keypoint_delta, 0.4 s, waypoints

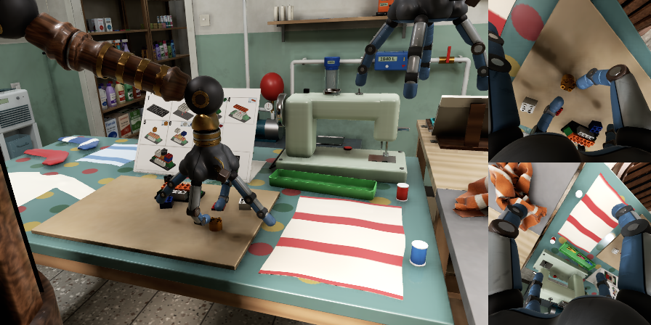R 336 123 747, 0 100 0, -87 0 50, 195, tips 0 -110 179, 109 0 179, 0 109 179, -109 0 179. L -93 422 779, -1 100 1, -41 0 -91, 42, tips 0 31 163, 144 0 159, 0 -30 163, -146 0 157. Camera 1225, -2 35 94, 100 5 0

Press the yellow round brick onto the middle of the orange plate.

R500500500500500500500501501t500500500 L502502497503499502500500493t500500500i502500498m500500500r500500500
